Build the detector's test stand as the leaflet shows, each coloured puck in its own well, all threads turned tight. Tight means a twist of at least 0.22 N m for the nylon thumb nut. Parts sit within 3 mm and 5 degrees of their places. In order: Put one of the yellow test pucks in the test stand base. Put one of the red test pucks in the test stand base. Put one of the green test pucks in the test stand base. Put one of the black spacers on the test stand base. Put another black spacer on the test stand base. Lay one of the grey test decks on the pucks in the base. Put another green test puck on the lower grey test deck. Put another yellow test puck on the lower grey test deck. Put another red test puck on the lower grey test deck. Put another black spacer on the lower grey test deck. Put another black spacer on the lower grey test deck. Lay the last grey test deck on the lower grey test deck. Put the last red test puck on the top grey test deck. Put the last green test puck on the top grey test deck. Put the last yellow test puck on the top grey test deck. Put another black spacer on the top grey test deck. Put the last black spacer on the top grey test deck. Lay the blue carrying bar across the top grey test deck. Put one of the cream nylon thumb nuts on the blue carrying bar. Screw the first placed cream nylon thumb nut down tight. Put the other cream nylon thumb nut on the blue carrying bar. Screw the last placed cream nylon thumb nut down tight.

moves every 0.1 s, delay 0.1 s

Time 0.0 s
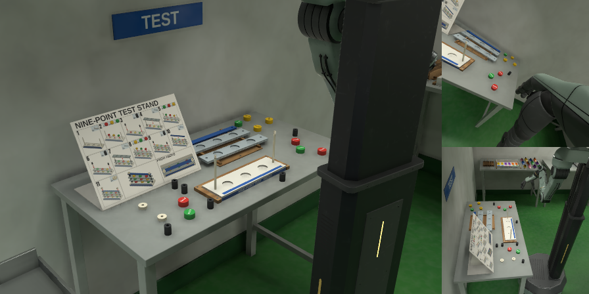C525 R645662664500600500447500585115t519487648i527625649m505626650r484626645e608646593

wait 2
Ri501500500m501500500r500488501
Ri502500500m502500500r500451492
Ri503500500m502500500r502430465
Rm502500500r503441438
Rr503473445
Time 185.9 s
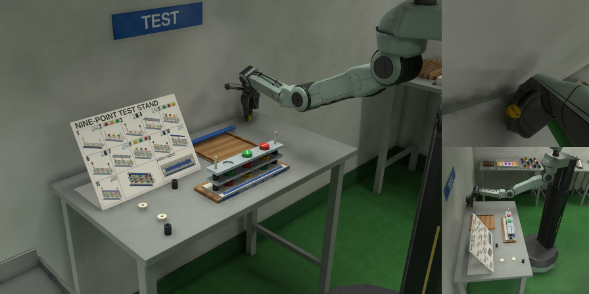C525 R533712782500600500518500598028t520532648i531579650m508579650r487548574e582654681

hold
Rr500501497
R500496500e500497500
R500490500r500501497e500491500
R500483500e500484500
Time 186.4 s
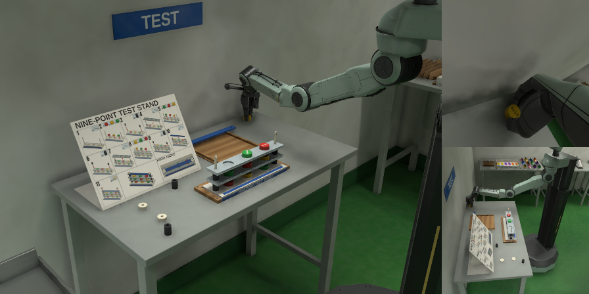C525 R533711782500600500518500598028t520532648i531579650m508579650r487550569e582652681

R500478500e500480500
R500475499r500501499e500480500
R500476499e500480500
R500479500e500479500
R500481500e500479501
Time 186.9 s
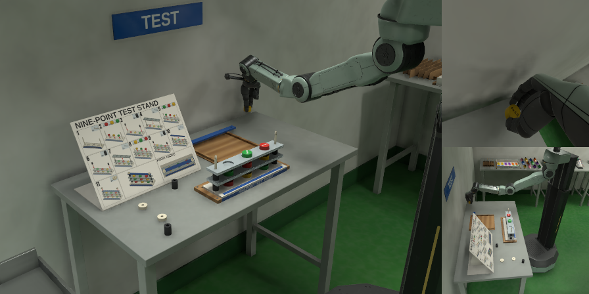C525 R533700782500600500517500598028t520532648i531579650m508579650r487551567e582643681

R500481500e500480500
R500480500e501481500
R500480500e501481500
R500481500e501481500
R500482499e501481500
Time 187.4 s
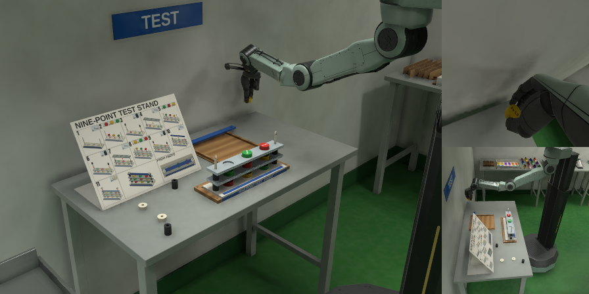C525 R533689782500600500517500598028t520532648i531579650m508579650r487551567e582632681

R500481499e501480500
R500480500e500479500
R500483500e500480501
R500489500e501483500
R500495500e501491500
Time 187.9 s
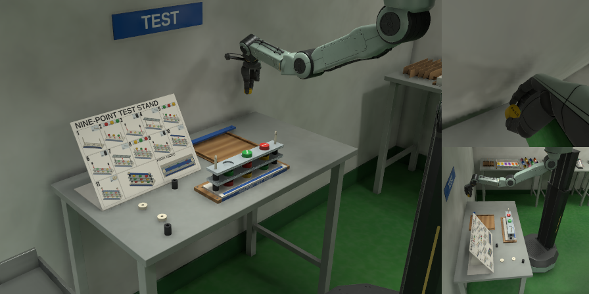C525 R533678782500600500518500598028t520532648i531579650m508579650r487551567e582621681

hold
hold
R500499500
hold
R500499498500499500500
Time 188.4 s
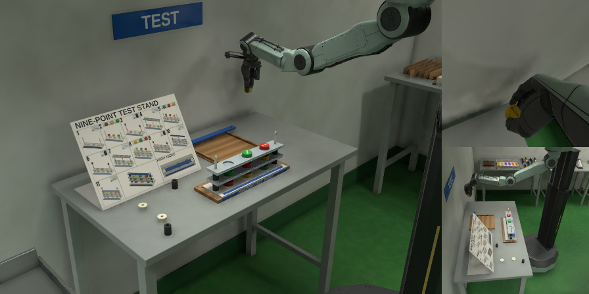C525 R533677782500600500518500598028t520532648i531579650m508579650r487551567e582619681

R498500489500496500500
R496500478500494500500
R496500470500492500500
R495500466500490500500
R494501462499488500500
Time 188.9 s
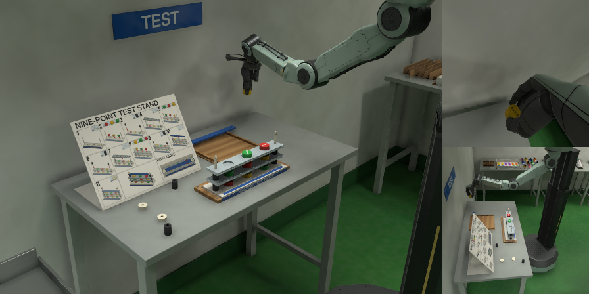C525 R531677770500600501505499600028t520532648i531579650m508579650r487551567e586633671

R493501456499487500500
R493501451499486500500
R492501448499484500500
R492501447499484500500
R491501446499484500500
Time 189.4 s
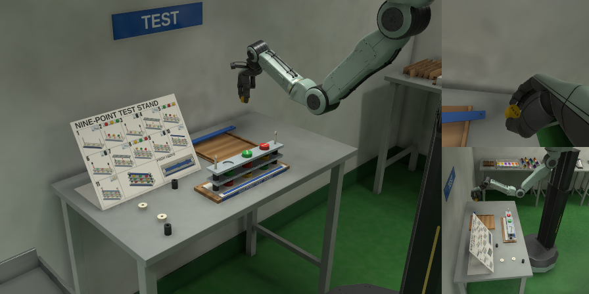C525 R527678746500600501480499598028t520532648i531579650m508579650r487551567e591647658

R491501447499484500500
R491502447499484499500
R491502447499484499500
R492501447499484500500
R492501447498484500500
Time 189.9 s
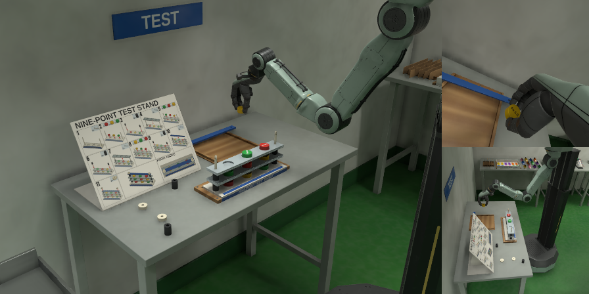C525 R523678716500600501452499588028t520532648i531579650m508579650r487551567e598658641

R492501447498484500500
R491502447499484500500
R491502447499484500500
R491501447499484500500
R491501447499484500500
